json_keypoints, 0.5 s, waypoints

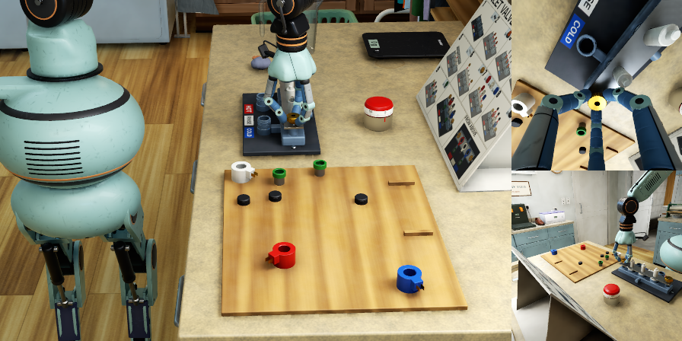R -223 -496 937, 0 -1 -100, 14 -99 1, 23, tips 0 -18 147, 16 10 146, -19 10 146. Base. Camera -1763 -421 1697, 87 0 -50, -1 -100 -2
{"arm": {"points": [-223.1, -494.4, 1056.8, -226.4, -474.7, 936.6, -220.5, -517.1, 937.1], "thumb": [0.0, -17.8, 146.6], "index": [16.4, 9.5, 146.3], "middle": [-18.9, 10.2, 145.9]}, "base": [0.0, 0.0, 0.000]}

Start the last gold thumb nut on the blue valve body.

{"arm": {"points": [-223.7, -494.6, 1055.8, -216.9, -483.4, 935.6, -230.0, -508.5, 935.9], "thumb": [0.0, -4.8, 140.6], "index": [1.2, -1.4, 137.4], "middle": [-2.9, 2.2, 137.9]}, "base": [-0.1, 0.0, 0.000]}
